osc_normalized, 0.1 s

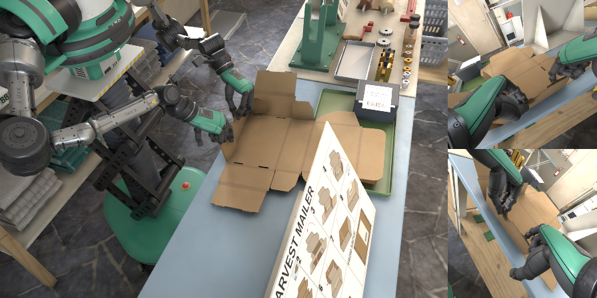R 418 -94 61, -1 1 -100, 89 46 0, 50, tips 15 3 125, 15 93 125, 6 44 74, -10 40 66, -22 39 60. L 441 27 63, 4 -35 -93, -99 10 -9, 0, tips 16 -39 123, 20 -51 125, 4 -50 123, -13 -48 121, -28 -49 109. Base. Camera 778 -721 784, -32 61 -73, 92 38 -9

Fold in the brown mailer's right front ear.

[0.022, -0.018, 0.063, 0.000, 0.000, 0.000, 0.01, 0.000, 0.000, 0.000, 0.000, 0.000, 0.000, 0.000, 0.000, 0.000, 0.000, 0.000, 0.000, 0.000, 0.000, 0.000, 0.000, 0.000, 0.000, 0.000, 0.000, 0.000, 0.99, 0.000, 0.000, 0.000, 0.000, 0.000, 0.000, 0.000, 0.000, 0.000, 0.000, 0.000, 0.000, 0.000, 0.000, 0.000, 0.000, 0.000, 0.000]
